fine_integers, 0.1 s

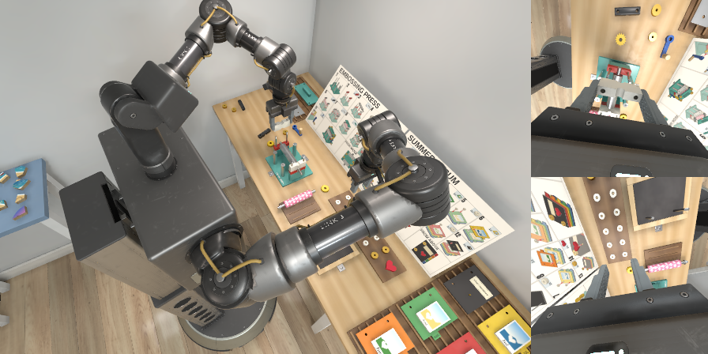R 570 -160 210, 0 0 -100, -99 12 0, 40. L 518 229 205, 0 0 -100, 99 -11 0, 69. Base. Camera 67 -413 1027, 27 47 -84, 84 -54 -4
56998,-15979,21034,20830,-23487,-45,3971,51782,22875,20501,-23365,-20953,29,6871,0,0,0

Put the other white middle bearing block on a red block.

57001,-15836,21092,20830,-23480,-29,3972,51743,22067,19582,-23489,-20921,8,5896,-1,0,3
